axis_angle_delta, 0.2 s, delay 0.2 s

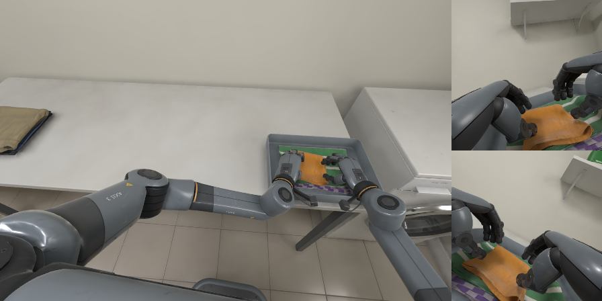R 558 -289 874, 50 29 -82, 84 7 54, 29, tips 17 24 124, 26 70 125, 6 70 124, -15 70 121. L 557 -192 874, 51 -45 -73, -84 -7 -54, 29, tips 17 -24 123, 26 -70 124, 6 -70 124, -15 -70 121. Base. Head 9 52. Camera 125 11 1465, 61 9 -78, 15 -99 0

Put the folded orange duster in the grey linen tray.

right position: -1.2 -0.1 0.3; gripper: 3.3; thumb: 0.0 -0.2 0.0; index: 0.0 0.2 0.0; middle: 0.0 0.0 0.0; ring: 0.0 0.2 0.0
left position: -1.2 -0.1 0.2; gripper: 3.3; thumb: 0.0 0.2 0.0; index: 0.0 -0.2 0.0; middle: 0.0 -0.1 0.0; ring: 0.0 -0.2 0.0
base: 0.0 0.0 0.0
